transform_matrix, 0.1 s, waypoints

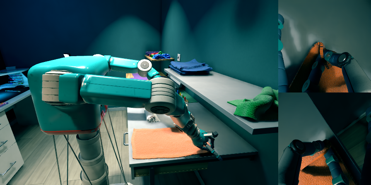R 646 -149 782, 69 1 -72, -72 -9 -69, 1, tips 0 -10 122, 78 0 121, 0 4 126, -77 0 121. L 646 75 782, 69 0 -72, 72 -8 69, 0, tips 0 4 124, 77 0 121, 0 -3 126, -85 0 117. Base. Camera 276 -725 1298, 4 94 -33, 100 -5 -3
right matrix: 0.078 -0.718 0.692 0.646 -0.995 -0.094 0.014 -0.149 0.056 -0.690 -0.722 0.782; gripper: 0.001; thumb: 0.000 -0.010 0.122; index: 0.078 0.000 0.121; middle: 0.000 0.004 0.126; ring: -0.077 0.000 0.121
left matrix: 0.053 0.720 0.692 0.646 0.997 -0.076 0.003 0.075 0.055 0.690 -0.722 0.782; gripper: 0.000; thumb: 0.000 0.004 0.124; index: 0.077 0.000 0.121; middle: 0.000 -0.003 0.126; ring: -0.085 0.000 0.117
base: 0.000 0.000 0.000

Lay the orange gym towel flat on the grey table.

right matrix: 0.077 -0.723 0.686 0.654 -0.995 -0.098 0.009 -0.149 0.061 -0.684 -0.727 0.782; gripper: 0.017; thumb: 0.000 -0.020 0.123; index: 0.095 0.000 0.110; middle: 0.000 0.020 0.124; ring: -0.093 0.000 0.111
left matrix: 0.053 0.723 0.688 0.654 0.997 -0.079 0.006 0.074 0.058 0.686 -0.725 0.782; gripper: 0.015; thumb: 0.000 0.019 0.125; index: 0.093 0.000 0.111; middle: 0.000 -0.019 0.123; ring: -0.095 0.000 0.109
